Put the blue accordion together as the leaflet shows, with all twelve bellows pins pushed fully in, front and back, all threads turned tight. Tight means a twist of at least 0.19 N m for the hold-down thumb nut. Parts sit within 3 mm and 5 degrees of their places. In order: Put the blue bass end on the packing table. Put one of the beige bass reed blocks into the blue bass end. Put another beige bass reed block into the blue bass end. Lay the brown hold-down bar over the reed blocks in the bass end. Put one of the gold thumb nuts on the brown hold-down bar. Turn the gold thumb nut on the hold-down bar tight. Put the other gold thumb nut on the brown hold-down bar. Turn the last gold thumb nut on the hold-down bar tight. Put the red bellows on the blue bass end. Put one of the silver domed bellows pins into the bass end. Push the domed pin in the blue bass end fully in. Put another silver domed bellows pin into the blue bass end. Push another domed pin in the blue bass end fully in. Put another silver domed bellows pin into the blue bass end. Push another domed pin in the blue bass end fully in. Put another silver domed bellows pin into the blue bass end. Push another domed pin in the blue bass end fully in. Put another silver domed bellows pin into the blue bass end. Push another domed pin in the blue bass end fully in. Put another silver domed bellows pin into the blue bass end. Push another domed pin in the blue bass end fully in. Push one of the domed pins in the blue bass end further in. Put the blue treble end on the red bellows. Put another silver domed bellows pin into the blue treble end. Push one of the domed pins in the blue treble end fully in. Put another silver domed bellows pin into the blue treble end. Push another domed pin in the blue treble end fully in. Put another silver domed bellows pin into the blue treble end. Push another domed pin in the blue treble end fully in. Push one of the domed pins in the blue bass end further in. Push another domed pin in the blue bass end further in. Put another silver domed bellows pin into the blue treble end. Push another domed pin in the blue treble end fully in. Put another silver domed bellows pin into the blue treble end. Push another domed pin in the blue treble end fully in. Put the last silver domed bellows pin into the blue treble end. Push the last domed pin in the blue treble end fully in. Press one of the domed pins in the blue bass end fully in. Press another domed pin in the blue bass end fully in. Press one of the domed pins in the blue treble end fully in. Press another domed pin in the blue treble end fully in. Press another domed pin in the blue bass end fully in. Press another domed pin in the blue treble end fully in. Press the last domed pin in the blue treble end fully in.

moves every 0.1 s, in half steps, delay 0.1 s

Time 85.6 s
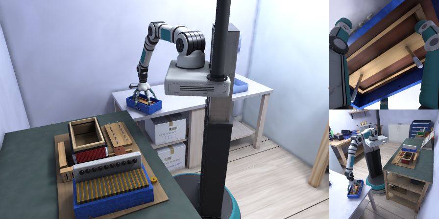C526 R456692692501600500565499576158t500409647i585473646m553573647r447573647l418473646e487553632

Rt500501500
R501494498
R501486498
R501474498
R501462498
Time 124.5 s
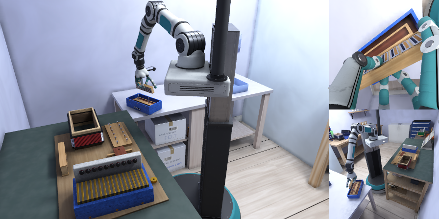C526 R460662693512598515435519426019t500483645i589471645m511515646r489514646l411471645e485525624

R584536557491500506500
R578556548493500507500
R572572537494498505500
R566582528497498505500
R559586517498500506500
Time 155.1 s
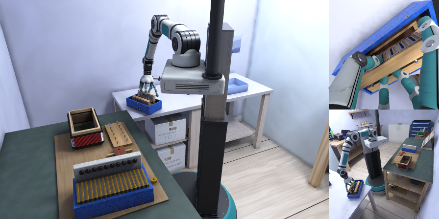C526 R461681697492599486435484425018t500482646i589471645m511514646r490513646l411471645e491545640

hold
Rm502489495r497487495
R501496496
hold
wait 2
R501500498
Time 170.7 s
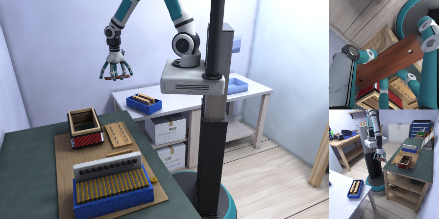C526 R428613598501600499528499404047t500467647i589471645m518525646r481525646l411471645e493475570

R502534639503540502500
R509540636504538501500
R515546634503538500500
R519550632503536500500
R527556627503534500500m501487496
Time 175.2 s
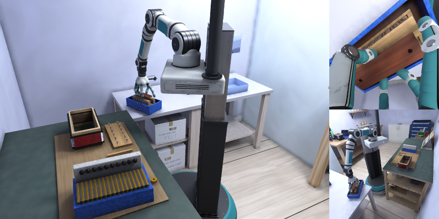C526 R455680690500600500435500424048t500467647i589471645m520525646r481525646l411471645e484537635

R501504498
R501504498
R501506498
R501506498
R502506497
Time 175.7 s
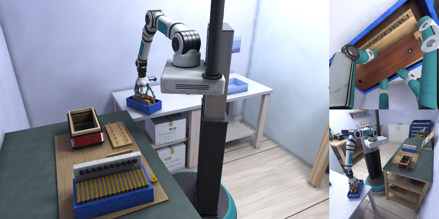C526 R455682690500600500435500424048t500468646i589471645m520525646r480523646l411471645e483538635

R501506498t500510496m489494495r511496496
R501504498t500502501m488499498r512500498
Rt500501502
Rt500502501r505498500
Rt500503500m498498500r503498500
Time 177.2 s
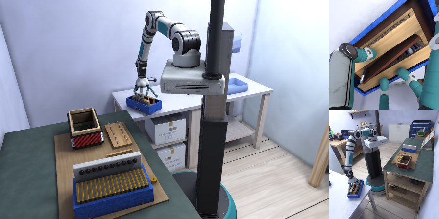C526 R455683691500600500435500424055t500464646i611464631m521529646r479529646l390464632e483539636

R502492497t500496501r497503501
R502480497t500499501
R501464498t500503500m499499500r500499500
R502456497t500504500m498497500r502498500
R501460498t500504499
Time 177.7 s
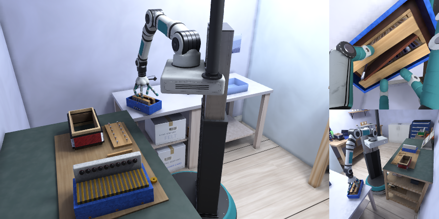C526 R455679690500600500435500424065t500459647i613463629m524533647r476533647l387463629e484536635

R501472498
hold
hold
R501498498
hold
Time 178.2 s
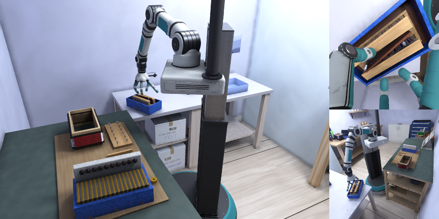C526 R455673690500600500435500424058t500463646i613463629m522530647r478531647l387463629e484531634

hold
hold
hold
hold
hold
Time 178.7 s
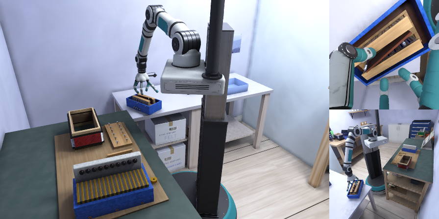C526 R455673690500600500435500424058t500463646i613463629m522530647r478531647l387463629e484531634

R507500507t500496501m502503500r498502500
R514504515t500493500m504505499r496505499
R519506518t500492500m505506499r496506499
R520506517502500501500m504505500r497505500
hold
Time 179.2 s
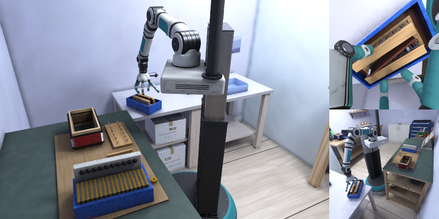C526 R458675694500600500435500424072t500455647i613463629m526536646r474536646l387463629e486533635

R504500501
R501498498
hold
R501500498
R501510498
R501520498
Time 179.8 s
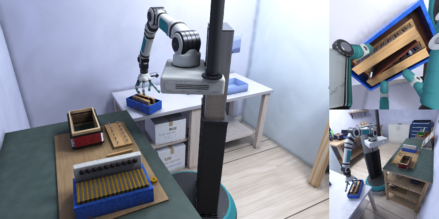C526 R459675695500600500435500424075t500455646i613463629m527537647r474537647l387463629e487534636

R501530498
R503534500
R505522503
R510506507
R510498510
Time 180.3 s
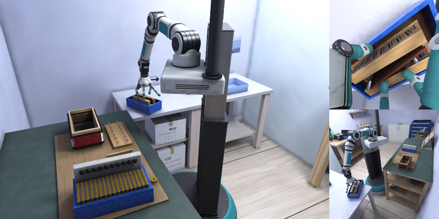C526 R459682696500600500435500424075t500455646i613463629m527537647r474537647l387463629e486540637

R510498507
R507496505
R505492503r499497499
R503476502500500500500
R503460502r500495499
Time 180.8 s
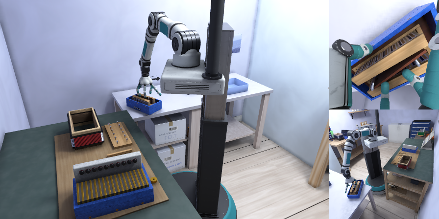C526 R461680697500600500435500424076t500455646i613463629m527537647r473539647l387463629e488539638

R503456500
R503466500r500499500
R503480500
R501492498r500501500
hold
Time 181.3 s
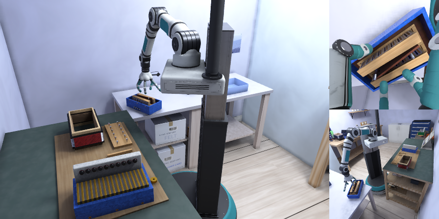C526 R461674698500600500435500424074t500455646i613463629m527537647r473536646l387463629e488534637

hold
R491498489
R480500476
R467502460
R463504449
R466502454
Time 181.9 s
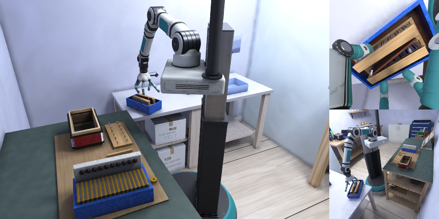C526 R456674692500600500435500424075t500454646i613463629m527537647r473537646l387463629e484532634

R477500467
R490498483
hold
R501498498
hold
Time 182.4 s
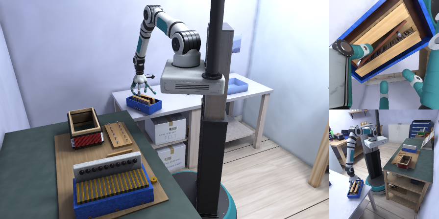C526 R451675686500600500435500424075t500454646i613463629m527537647r473537646l387463629e482531632

R501500498
R501508498
R501520498
R502532497
R501534496
R497522493
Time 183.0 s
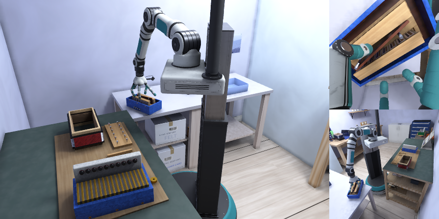C526 R451680686500600500435500424075t500454646i613463629m527537647r473537646l387463629e481536633

R495506489
R494498488
R494496488
R496496492
R498492496
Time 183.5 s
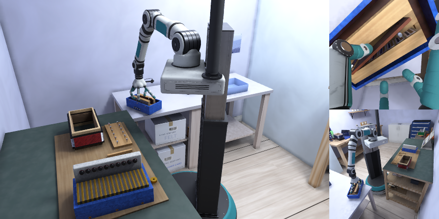C526 R449682684500600500435500424075t500454646i613463629m527537647r473537646l387463629e479536633

R500476497
R501460496
R501458496
R501466496
R500480497
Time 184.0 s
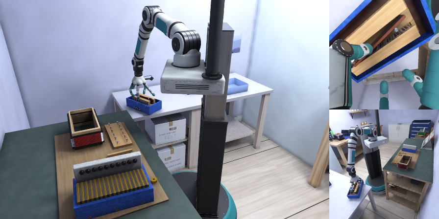C526 R449675683500600500435500424075t500454646i613463629m527537647r473537646l387463629e480530631

hold
R501496498
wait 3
Rt500498501m501502501r499502501
Rt500487503m507510503r493510503
Rt500473504m515521503r484523504
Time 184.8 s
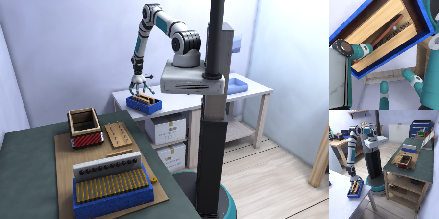C526 R449674683500600500435500424077t500453647i613463629m527538647r473538647l387463629e480529631

Rt500466501m522531500r478531500
Rt500470498m517524498r483524498
Rt500481496m512517496r488516496
Rt500489497
hold
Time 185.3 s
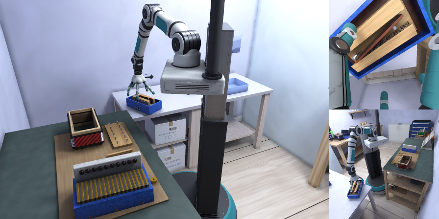C526 R449674683500600500435500424158t500412648i613463629m551570648r449570648l387463629e480529631

Rt500498499
R504498501500498500500t500508500m499498500r501499500
R513498506500494500500t500512500m497495500r503496500
R522500511500490500500t500512500m495493500r505493500
R532502518500486500500t500510500m494492500r506492500
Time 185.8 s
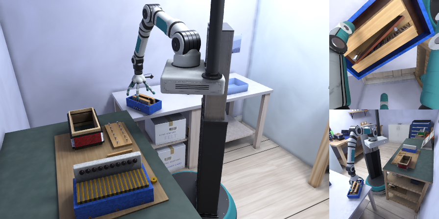C526 R450674684500600500436500423155t500416647i613463629m551570647r449571647l387463629e481529631

R535504520500484500500t500507500m494492500r506491500
R530506516500486500500t500505500m494491500r506491500
R522510511500488500500t500504500m494491500r506491500
R512512504t500504500m494491500r506492500
R506512502t500506500m494491500r506492500
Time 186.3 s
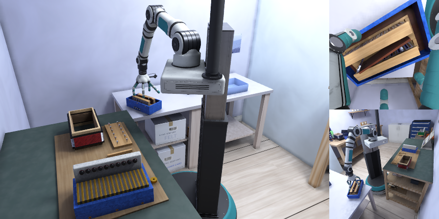C526 R457676689500600499447500415124t500429647i613463629m541556647r459556647l387463629e485532634

R503508500t500507500m493491500r506491500
Rt500507500m493491500r506491500
Rt500508500m493491500r507491500
Rt500508500m493491500r507491500
Rt500508500m493491499r507491500
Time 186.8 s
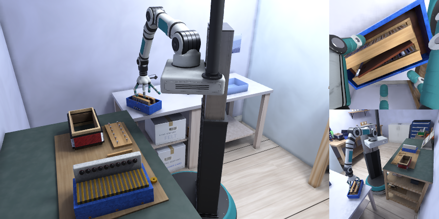C526 R457678689500600500447500415099t500438647i613463629m532544647r467545647l387463629e485533635

Rt500508500m493490495r507490496
Rt500509500m493490491r507490492
Rt500510499m494491488r507491488
Rt500511497m494492490r506492489
Rt500511493m494492494r506492493
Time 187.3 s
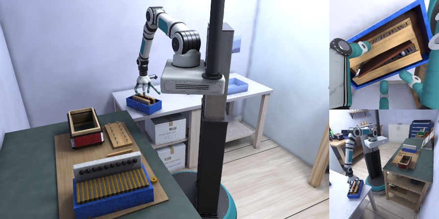C526 R457678689500600500447500415065t500451647i613463629m521529639r478530640l387463629e485533635

Rt500511490m494491498r506492497
Rt500511489m494492499r506491499
Rt500510492m497495499r506491499
Rt500509496m497495500r503495500
Rt500507499m497496500r503496500
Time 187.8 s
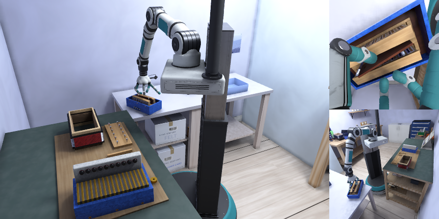C526 R457678689500600500447500415034t500469634i613463629m513518633r487518633l387463629e485533635

Rt500506500
Rt500505500
Rt500506500
Rt500501499r501499499
Rt500503498i498501502m498497498r502497498l502501502
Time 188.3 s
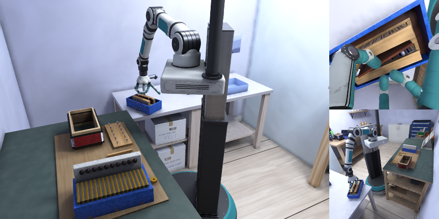C526 R457678689500600500447500415021t500480633i613463629m511514633r489514633l387463629e485533635

Rt500501500i499500500m500500499r500500499l501500500
Rt500502500i500500499m500501500r499501500
Rt500501501i501500499r499502501l499499499
hold
Ri501500500
hold
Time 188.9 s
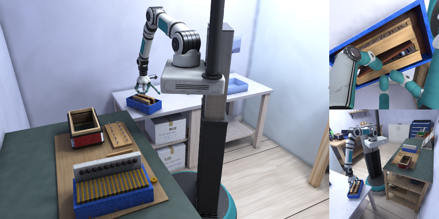C526 R457678689500600500447500415020t500482632i613463629m510515632r490514632l387463629e485533635

R501502498
R501510498
R500518497
R500522497
R501522498502500501500
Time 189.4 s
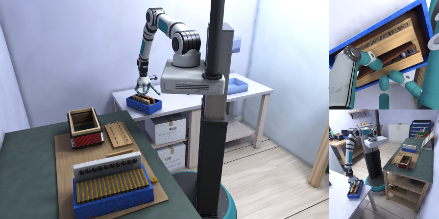C526 R457681689500600500447500415020t500482633i613463629m510515632r490515632l387463629e484536635

R501518498
R501512498
R501510498
R501506498
R501502498
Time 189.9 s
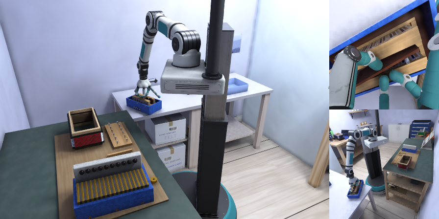C526 R457686689500600500447500415020t500482633i613463629m510515632r490515632l387463629e484540636

hold
hold
hold
R501498498
R501500498
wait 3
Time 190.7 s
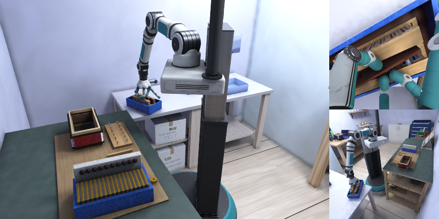C526 R457686689500600500447500415020t500482633i613463629m510515632r490515632l387463629e484540636

hold
R501500498
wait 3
R502500497
hold
hold
Rt500503500m499497500r502497500
Rt500505500m498496500r503496500
R501500498
Rt500505500m497497500r503497500
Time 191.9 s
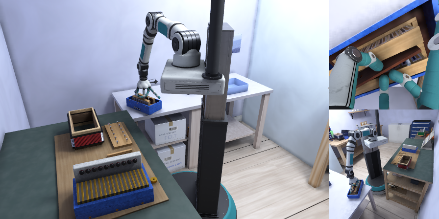C526 R457686689500600500447500415013t500485632i613463629m509512632r491512632l387463629e484540636

R503500500t500505500m497497500r503497500
Rt500505500m497497501r502497501
Rt500499500m497497501r502497501
Rm497496501r500501501
Rt500502498m499500499r501500499
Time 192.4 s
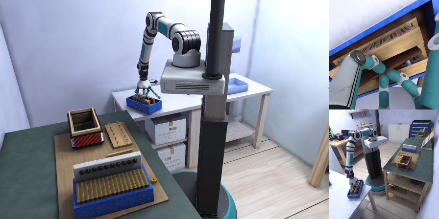C526 R457686689500600500447500415005t500489633i613463629m507508633r493508633l387463629e484540636

Rt500507496i498500502m498499497r503498497l502501502
Rt500509495i495502505m497498496r505496496l505502505
Ri493502506m496496496r505495496l507503506
Ri493502506l507502506
Ri494502505l506502505
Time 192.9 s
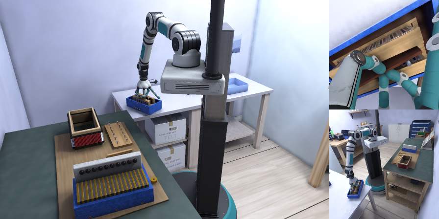C526 R457686689500600500447500415004t500491632i609465633m507508632r493508632l391465633e484540636

Ri494502505l506502505
Ri494502504l506502504
hold
hold
R501494498i496501502m495495495l506502504
